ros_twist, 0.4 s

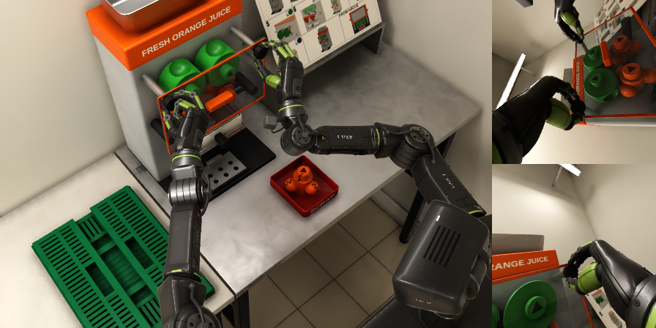R 687 -126 405, 100 0 1, 0 -67 74, 25, tips 12 26 124, 24 66 125, 6 66 125, -10 43 56, -22 42 51. L 686 130 406, 100 1 0, -1 92 -39, 24, tips 19 -27 124, 24 -67 125, 5 -66 124, -10 -43 56, -22 -41 51. Base. Camera -80 509 1305, 48 -36 -80, -62 -78 -2

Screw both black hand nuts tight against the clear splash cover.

right_twist: {linear: {x: 0.000, y: -0.001, z: -0.001}, angular: {x: 0.86, y: 0.00, z: -0.01}}
right_gripper: {position: 0.009}
right_thumb: {thumb_x: 0.004, thumb_y: -0.014, thumb_z: 0.007}
right_index: {index_x: 0.000, index_y: 0.005, index_z: 0.003}
right_middle: {middle_x: -0.001, middle_y: 0.006, middle_z: 0.001}
right_ring: {ring_x: 0.000, ring_y: 0.000, ring_z: 0.000}
right_little: {little_x: 0.000, little_y: 0.000, little_z: 0.000}
left_twist: {linear: {x: 0.000, y: 0.004, z: 0.001}, angular: {x: 0.84, y: -0.01, z: 0.01}}
left_gripper: {position: 0.009}
left_thumb: {thumb_x: -0.007, thumb_y: 0.001, thumb_z: -0.002}
left_index: {index_x: 0.000, index_y: 0.000, index_z: 0.000}
left_middle: {middle_x: 0.000, middle_y: 0.000, middle_z: 0.000}
left_ring: {ring_x: 0.000, ring_y: 0.000, ring_z: 0.000}
left_little: {little_x: 0.000, little_y: 0.000, little_z: 0.000}
cmd_vel: {linear: {x: 0.000, y: 0.000}, angular: {z: 0.000}}
